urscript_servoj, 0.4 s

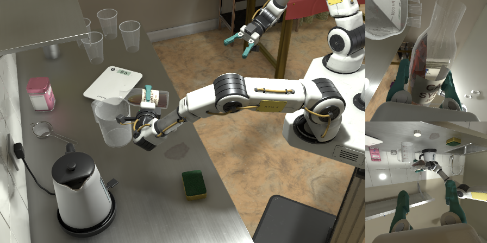R joints 29 24 15 131 -96 -69 15, 421 -79 1140, 31 91 -26, -94 26 -22, 72. L joints 36 69 14 67 -100 -81 -57, 610 246 1091, 50 -87 0, -18 -10 98, 62. Torso joints 771. Camera -25 1148 2018, 35 -63 -69, -89 -46 -4
servoj([0.5047, 0.4105, 0.2634, 2.2794, -1.6803, -1.2109, 0.2592]) # right
rq_move(0) # right
servoj([0.6314, 1.2021, 0.2519, 1.1754, -1.7489, -1.4173, -0.9934]) # left
rq_move(36) # left
set_torso([0.771])

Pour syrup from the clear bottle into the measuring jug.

servoj([0.6297, 1.1832, 0.2441, 1.1884, -1.7420, -1.4210, -0.8613]) # left
rq_move(74) # left
